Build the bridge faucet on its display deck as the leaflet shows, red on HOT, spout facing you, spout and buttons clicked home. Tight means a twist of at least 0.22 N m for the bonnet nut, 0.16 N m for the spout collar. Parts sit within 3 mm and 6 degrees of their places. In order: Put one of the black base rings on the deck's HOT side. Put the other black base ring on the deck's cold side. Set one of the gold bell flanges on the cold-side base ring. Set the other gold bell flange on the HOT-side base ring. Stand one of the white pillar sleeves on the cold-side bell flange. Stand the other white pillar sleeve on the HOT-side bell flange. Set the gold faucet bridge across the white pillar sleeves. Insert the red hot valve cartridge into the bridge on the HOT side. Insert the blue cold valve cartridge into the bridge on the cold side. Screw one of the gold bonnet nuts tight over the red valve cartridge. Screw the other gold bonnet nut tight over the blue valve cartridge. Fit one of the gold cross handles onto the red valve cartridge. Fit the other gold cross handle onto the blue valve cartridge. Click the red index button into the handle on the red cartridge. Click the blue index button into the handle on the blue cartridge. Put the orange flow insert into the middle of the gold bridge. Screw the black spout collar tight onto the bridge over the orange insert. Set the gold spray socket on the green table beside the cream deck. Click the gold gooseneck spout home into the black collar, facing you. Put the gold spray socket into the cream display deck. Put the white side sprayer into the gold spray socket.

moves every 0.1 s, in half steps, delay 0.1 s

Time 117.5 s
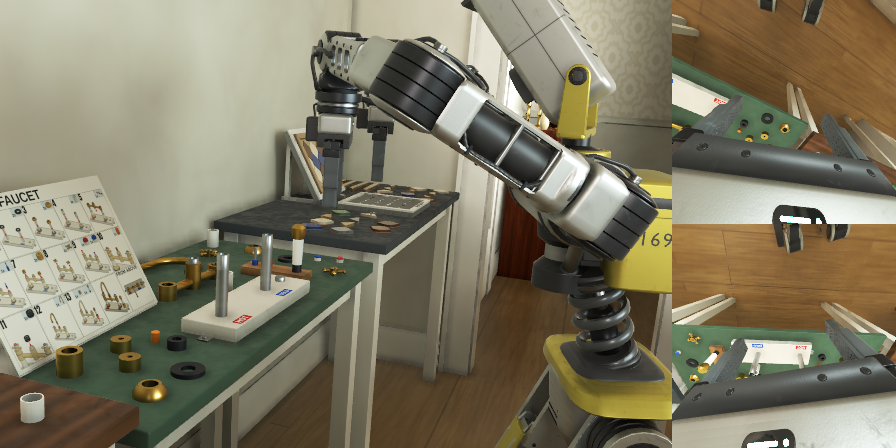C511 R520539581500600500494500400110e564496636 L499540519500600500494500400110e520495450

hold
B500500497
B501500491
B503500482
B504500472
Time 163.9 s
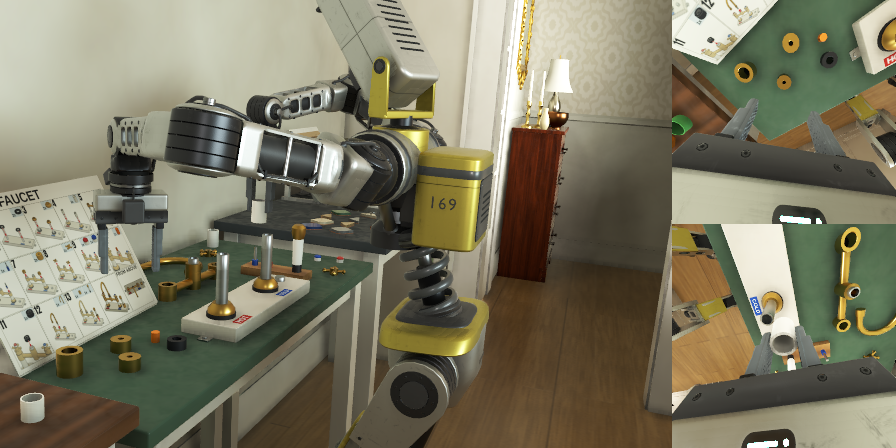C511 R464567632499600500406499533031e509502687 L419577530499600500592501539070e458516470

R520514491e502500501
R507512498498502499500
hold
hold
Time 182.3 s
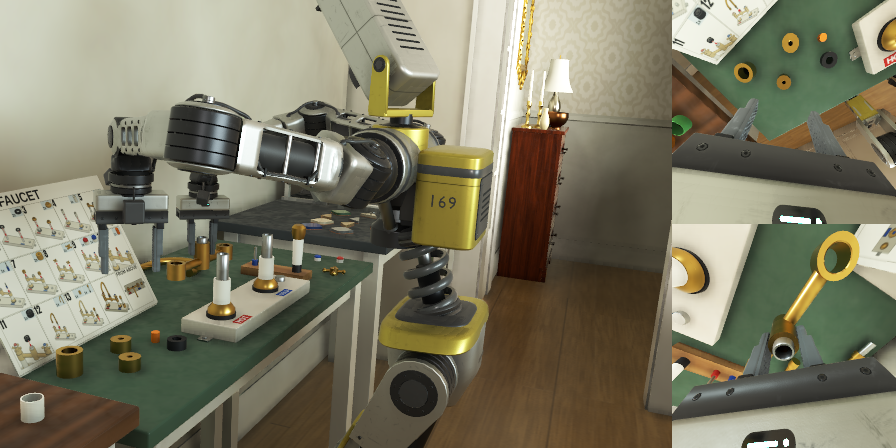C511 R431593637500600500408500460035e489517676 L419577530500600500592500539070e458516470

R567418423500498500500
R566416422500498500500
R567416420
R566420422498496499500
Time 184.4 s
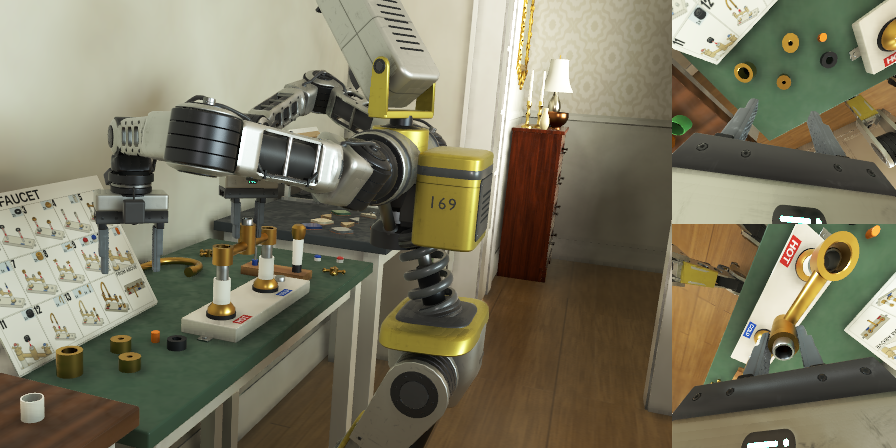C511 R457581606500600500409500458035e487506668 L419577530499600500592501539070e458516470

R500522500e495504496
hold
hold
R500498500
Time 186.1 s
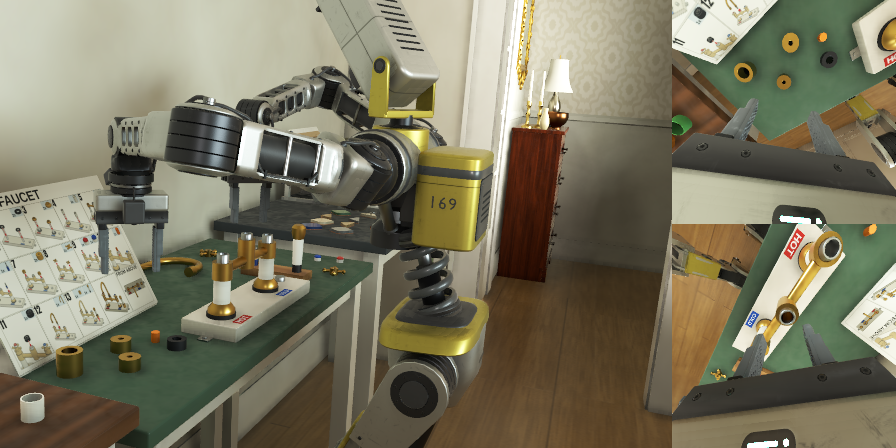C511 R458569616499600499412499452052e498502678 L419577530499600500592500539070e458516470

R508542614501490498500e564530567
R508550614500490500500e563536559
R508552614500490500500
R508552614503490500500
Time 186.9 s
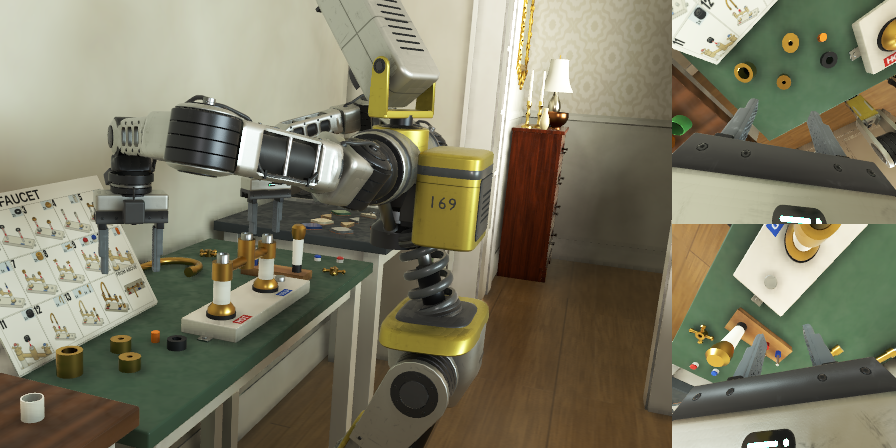C511 R461589666500600499420500440052e525518699 L419577530499600500592500539070e458516470

R506544597502492501500e534520512
R504538568500494500500e518518507
R501528534
R500514513503498500500
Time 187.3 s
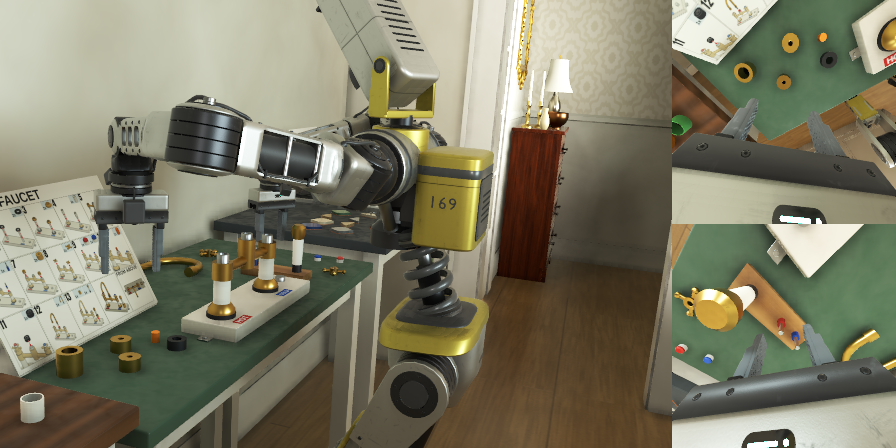C511 R463598683500600499423499436052e529522701 L419577530499600500592501539070e458516470

R500504503
hold
hold
hold
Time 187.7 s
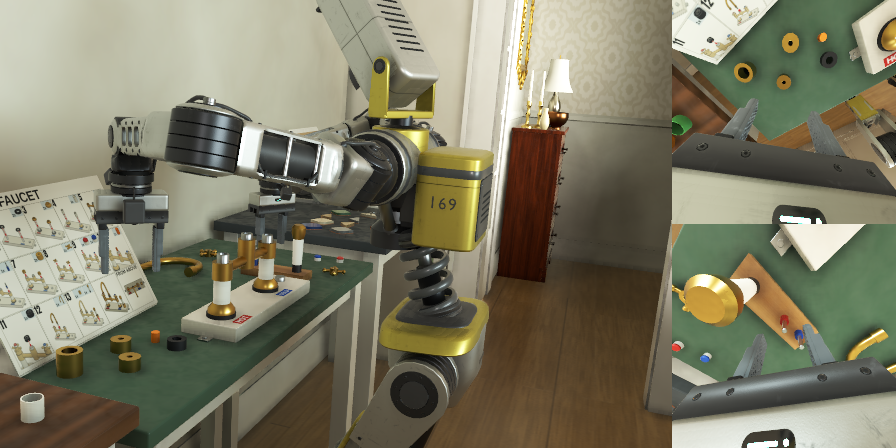C511 R463600684500600500424500435052e529522701 L419577530499600500592501539070e458516470

hold
R500510500500500500478
R499522502
R499538502
R498546499
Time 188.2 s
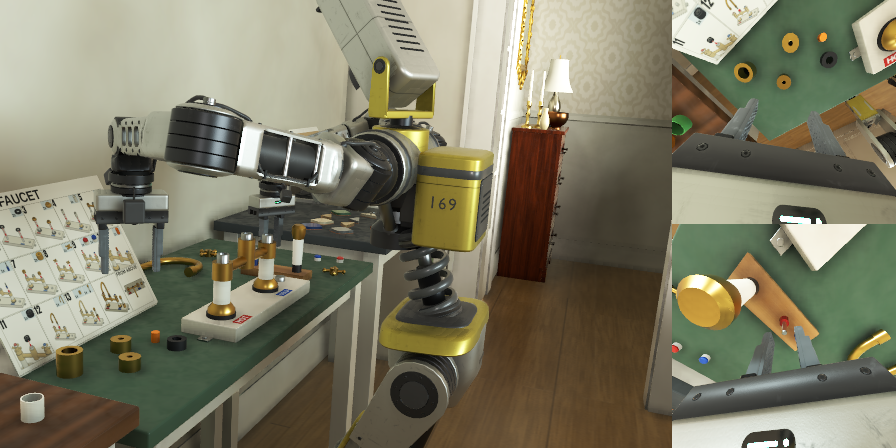C511 R462603684500600500424500435030e528524701 L419577530499600500592501539070e458516470

R498538499
R500524500
R500512500
hold
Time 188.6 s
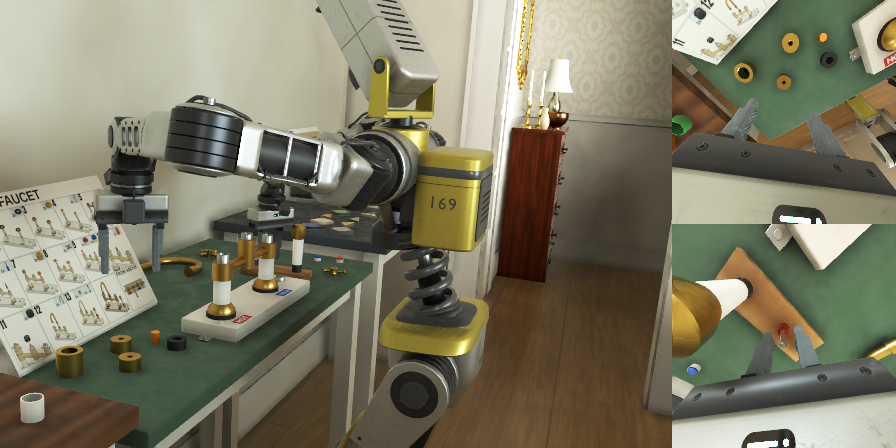C511 R463610684500600500424500435030e526526700 L419577530499600500592501539070e458516470

R500500500
hold
R500500500500500500470
hold
hold
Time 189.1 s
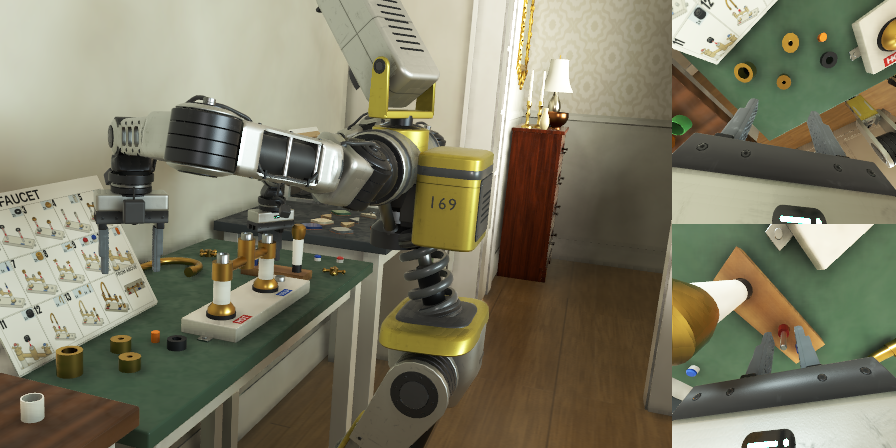C511 R462610684500600500424500435010e526526700 L419577530499600500592501539070e458516470

hold
R500496500
R500484500
R500466500
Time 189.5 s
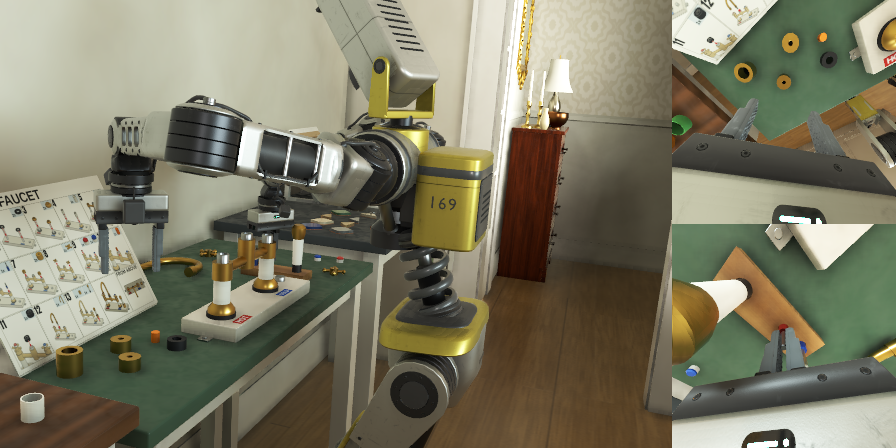C511 R462610684500600500424500435007e527526700 L419577530499600500592501539070e458516470

R499436494
R498410486
R496400463e505460497
R492404437e489458491
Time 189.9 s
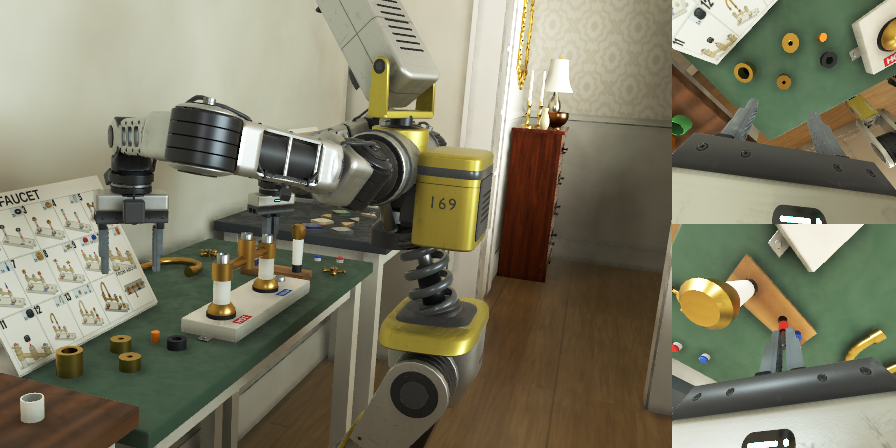C511 R462594682500600500424500435007e529520700 L419577530499600500592501539070e458516470

R488424413e468462485
R487444398e455464479
R487454389e444464473
R483458387e437468467
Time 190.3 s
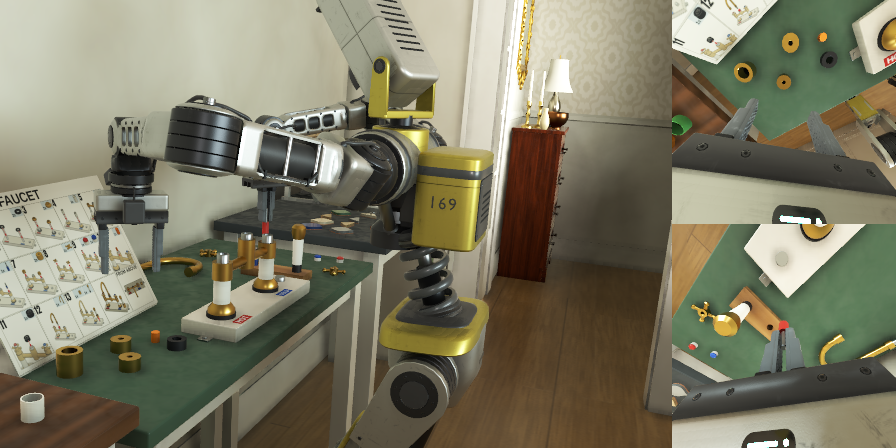C511 R460579663500600501424501435007e520511696 L419577530500600500592501539070e458516470

R483462387e435466460
R485462388e434464452
R486460386e434464445
R485460385e435468437
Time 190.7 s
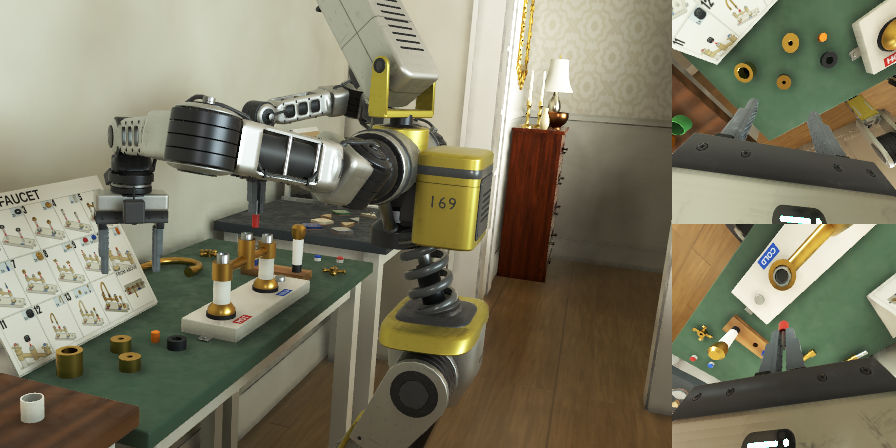C511 R456570638500600501424501435007e505504686 L419577530499600500592501539070e458516470

R483462387e438466430
R483462387e443468424
R485460388e447472419
R486460386e454474414
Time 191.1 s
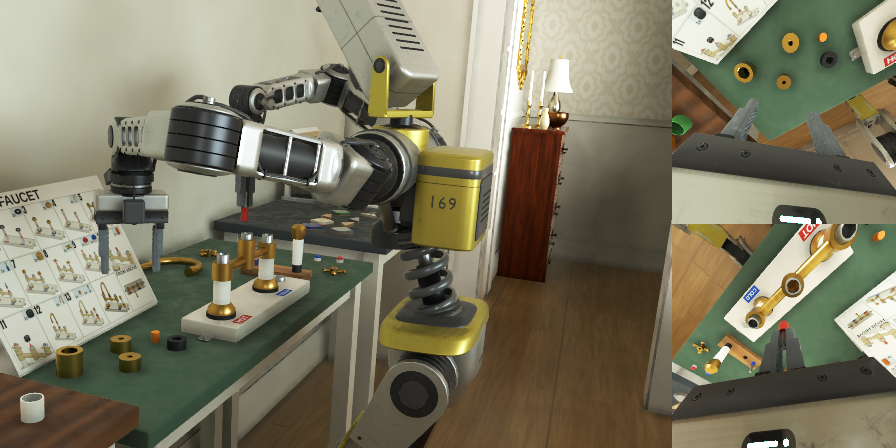C511 R453562613500600501424501435007e492497669 L419577530499600500592501539070e458516470

R485466385e456478408
R485478388e460488406
R487516408e465506423
R490550433e468522444
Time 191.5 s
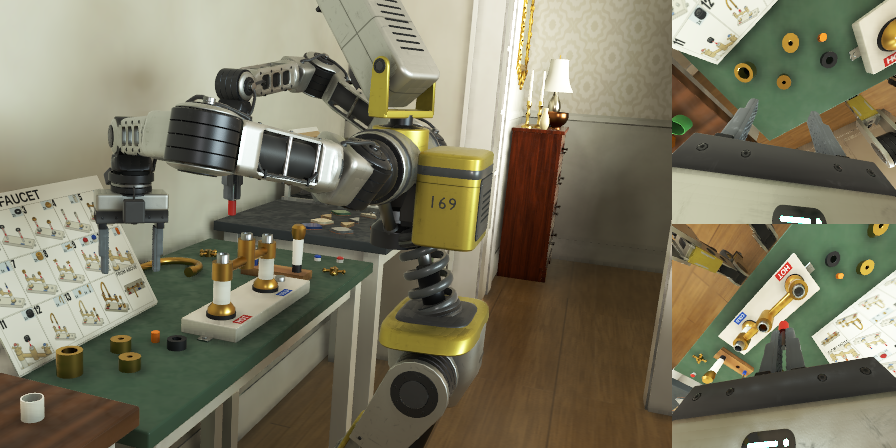C511 R449556589500600501424501435007e483494649 L419577530499600500592501539070e458516470

R494556467e477524471
R499544489e488518493
R500524500
hold
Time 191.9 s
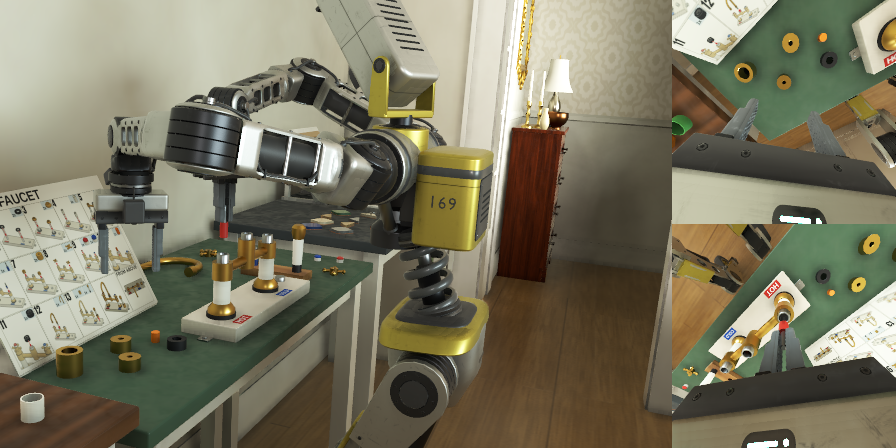C511 R449566582500600500424500435007e480498645 L419577530499600500592501539070e458516470

hold
hold
R500516500
R499530502
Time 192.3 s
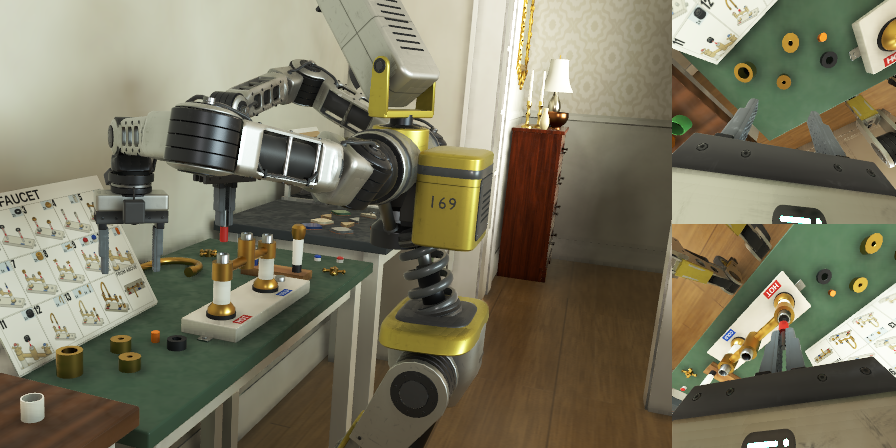C511 R448568582500600500424500435007e480499646 L419577530499600500592501539070e458516470

R499534502
R500530500
R500524500
R500520500
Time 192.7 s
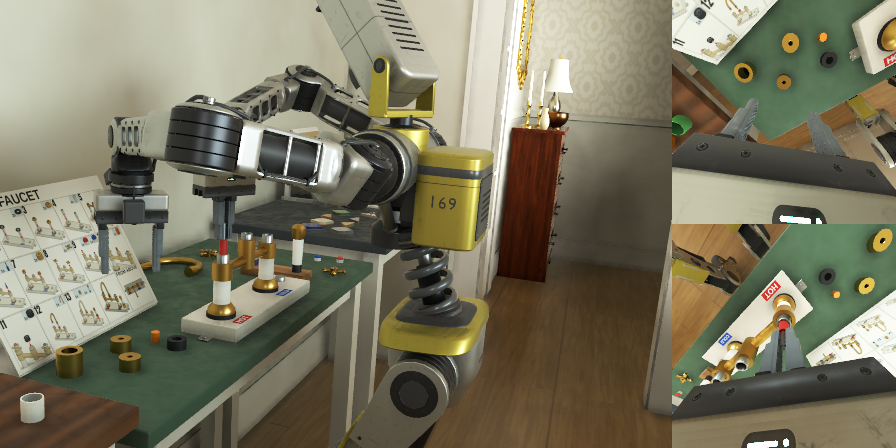C511 R448574582500600500424500435007e478502645 L419577530499600500592501539070e458516470

R500514500
hold
hold
R500516500
R500526500
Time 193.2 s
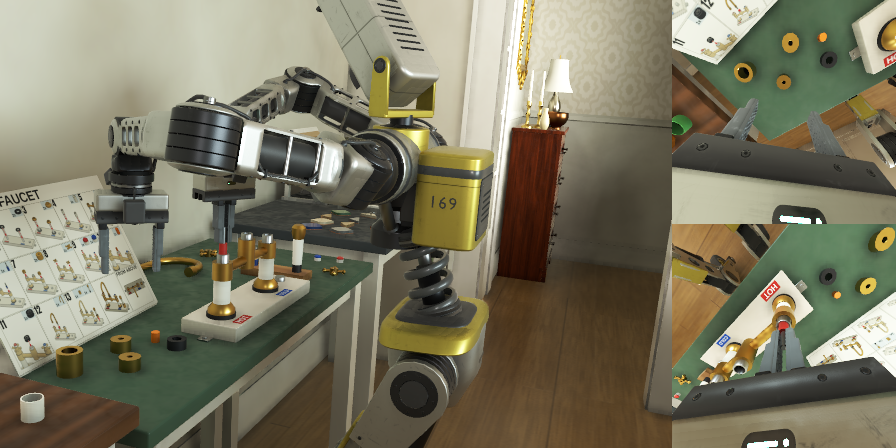C511 R448575582500600500424500435007e478503645 L419577530499600500592501539070e458516470

R500534500
R500536500
R500536500
R500532500
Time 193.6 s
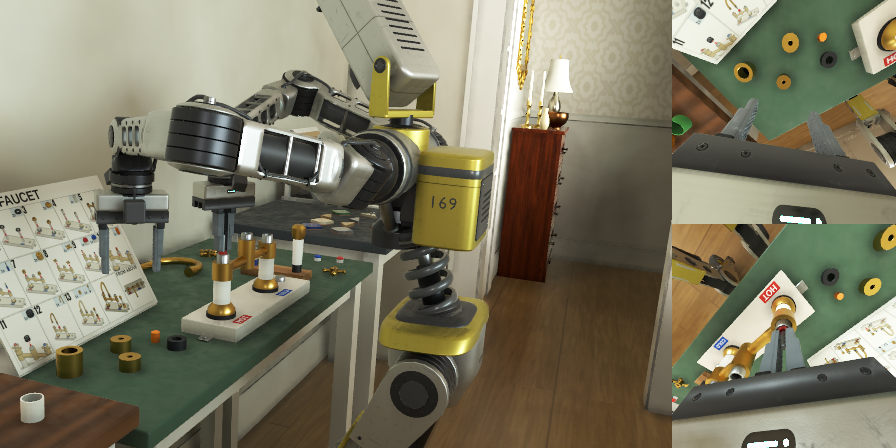C511 R448580582500600500424500435007e477505645 L419577530499600500592501539070e458516470

hold
hold
R502516501
R500506500
